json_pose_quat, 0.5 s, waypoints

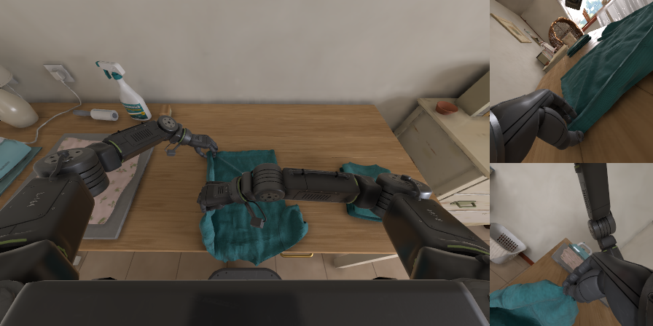R 307 106 932, 0 39 -92, 0 92 39, 0, tips 12 36 104, 18 44 106, 3 40 106, -11 38 102, -23 40 92. L 582 149 818, 2 -18 -98, -11 98 -19, 22, tips 12 -22 105, 18 -57 105, 3 -57 105, -11 -57 102, -23 -58 92. Base. Head 0 54. Camera 127 1 1402, 58 0 -81, 0 -100 0
{"right": {"position": [0.307, 0.106, 0.932], "rotation": [0.000, 0.003, 0.980, 0.199], "gripper": 0.000, "thumb": [0.012, 0.036, 0.104], "index": [0.018, 0.044, 0.106], "middle": [0.003, 0.040, 0.106], "ring": [-0.011, 0.038, 0.102], "little": [-0.023, 0.040, 0.092]}, "left": {"position": [0.582, 0.149, 0.818], "rotation": [0.007, -0.055, 0.994, -0.093], "gripper": 0.022, "thumb": [0.012, -0.022, 0.105], "index": [0.018, -0.057, 0.105], "middle": [0.003, -0.057, 0.105], "ring": [-0.011, -0.057, 0.102], "little": [-0.023, -0.058, 0.092]}, "base": [0.000, 0.000, 0.000], "head": [-0.001, 0.950]}

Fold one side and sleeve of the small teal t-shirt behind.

{"right": {"thumb": [0.018, 0.070, 0.083], "index": [0.016, 0.022, 0.095], "middle": [0.005, 0.028, 0.099], "ring": [-0.011, 0.039, 0.102], "little": [-0.023, 0.041, 0.092]}, "left": {"position": [0.582, 0.150, 0.817], "rotation": [0.006, -0.056, 0.995, -0.078], "thumb": [0.013, -0.022, 0.104], "index": [0.018, -0.056, 0.105], "little": [-0.023, -0.059, 0.092]}}
